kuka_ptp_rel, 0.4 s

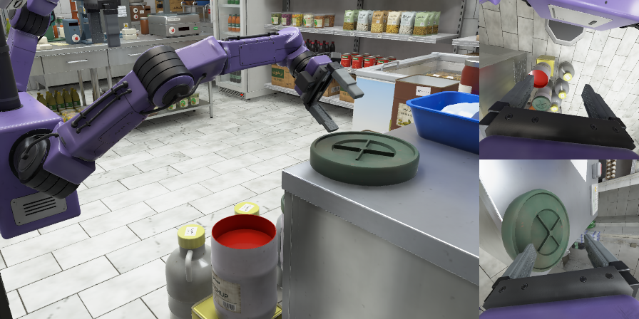R joints 137 29 30 58 45 117 -35, 600 -529 1055, 0 -83 -56, -1 -56 83, 94. L joints 155 5 85 67 91 149 -168, 291 -37 1189, 0 0 -100, 0 100 0, 94. Torso joints 562. Camera -98 -1075 1301, 56 73 -38, 79 -62 -2

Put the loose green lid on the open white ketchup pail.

R: PTP_REL {A1 -1.17, A2 -7.72, A3 -4.86, A4 9.80, A5 -6.72, A6 4.98, A7 9.88}
R: GRIP(75.7)
L: PTP_REL {A1 0.04, A2 -0.29, A3 -0.06, A4 -0.28, A5 -0.03, A6 0.10, A7 -0.12}
